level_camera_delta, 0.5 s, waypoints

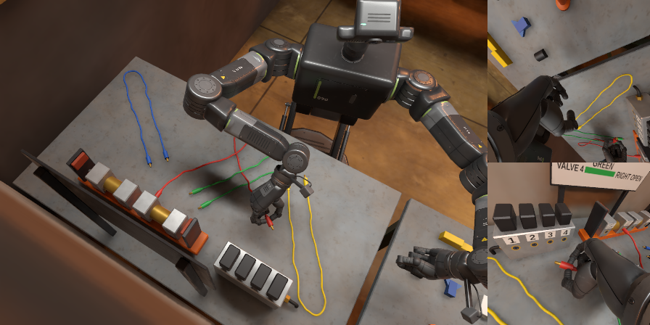R 92 1001 297, 14 91 -40, -94 0 -34, 2, tips 17 34 106, 19 58 107, 6 45 62, -10 42 56, -22 42 50. L 412 921 169, -83 45 33, -47 -88 3, 15, tips 17 -26 107, 17 -68 108, 6 -43 74, -10 -40 66, -22 -39 60. Base. Camera 1943, 2 90 44, 100 -2 0

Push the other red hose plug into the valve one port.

R533502479507536478498t501511494i502490495m500499500r500500500l500500500 L500500500t500501499i500501499m500500500l500500500 B500500500
